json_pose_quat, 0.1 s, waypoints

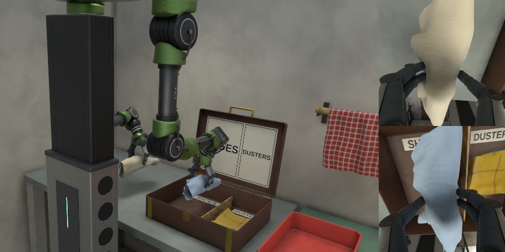R 405 -156 942, 0 0 -100, 0 -100 0, 58, tips 0 -40 145, 12 35 146, -12 35 146. L 402 233 951, 0 0 -100, 0 -100 0, 58, tips 0 38 145, 12 -38 147, -12 -36 146. Base. Camera -779 -905 1532, 80 56 -23, 58 -81 5
{"right": {"position": [0.405, -0.156, 0.942], "rotation": [0.002, -1.000, -0.002, 0.000], "gripper": 0.058, "thumb": [0.000, -0.040, 0.145], "index": [0.012, 0.035, 0.146], "middle": [-0.012, 0.035, 0.146]}, "left": {"position": [0.402, 0.233, 0.951], "rotation": [0.002, 1.000, 0.002, 0.000], "gripper": 0.058, "thumb": [0.000, 0.038, 0.145], "index": [0.012, -0.038, 0.147], "middle": [-0.012, -0.036, 0.146]}, "base": [0.000, 0.000, 0.000]}

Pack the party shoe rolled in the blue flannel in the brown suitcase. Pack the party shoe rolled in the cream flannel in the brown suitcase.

{"right": {"position": [0.406, -0.157, 0.940], "rotation": [-0.001, -1.000, -0.008, 0.000], "gripper": 0.043, "thumb": [0.000, -0.027, 0.143], "index": [0.012, 0.026, 0.145], "middle": [-0.012, 0.024, 0.144]}, "left": {"position": [0.402, 0.233, 0.952], "gripper": 0.043, "thumb": [0.000, 0.025, 0.144], "index": [0.012, -0.029, 0.145], "middle": [-0.012, -0.026, 0.145]}}
